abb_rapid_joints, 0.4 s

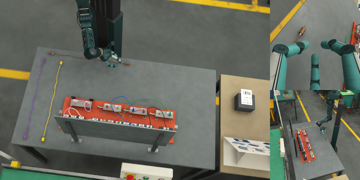R joints -48 -12 103 48 -112 -2, 100 295 79, -33 72 -61, 79 57 24, 30, tips 0 -23 152, 21 12 152, -20 12 152. Torso joints 825. Base. Camera 864 904 1927, -34 -19 -92, -62 78 6
MoveAbsJ [-48.3,-11.5,102.6,48.2,-112.4,-1.8], vmax, fine, tool0;
g_MoveTo 30.2;
Set_thumb [0.0,-23.4,152.4];
Set_index [20.6,11.9,152.4];
Set_middle [-20.0,11.5,152.4];
Set_torso [825.0];
Set_base [0.0,0.0,0.0];

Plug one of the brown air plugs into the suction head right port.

MoveAbsJ [-51.8,-11.1,98.4,39.1,-110.3,-17.1], vmax, fine, tool0;
g_MoveTo 30.5;
Set_thumb [0.0,-23.1,152.3];
Set_index [20.2,12.1,152.3];
Set_middle [-20.1,11.5,152.3];
Set_base [0.1,0.0,0.0];
